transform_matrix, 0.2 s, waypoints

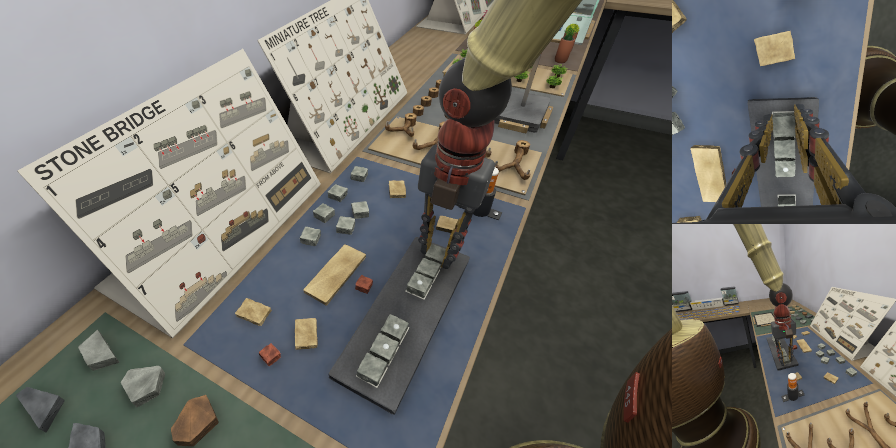R 499 -109 36, 1 0 -100, -100 0 -1, 29. Base. Camera 397 365 545, 39 -60 -70, -86 -51 -4
matrix: 0.002 -1.000 0.012 0.499 -1.000 -0.002 0.000 -0.109 0.000 -0.012 -1.000 0.036; gripper: 0.029
base: 0.000 0.000 0.000

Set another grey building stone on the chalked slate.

matrix: 0.002 -1.000 0.013 0.499 -1.000 -0.002 -0.001 -0.109 0.001 -0.013 -1.000 0.037; gripper: 0.043
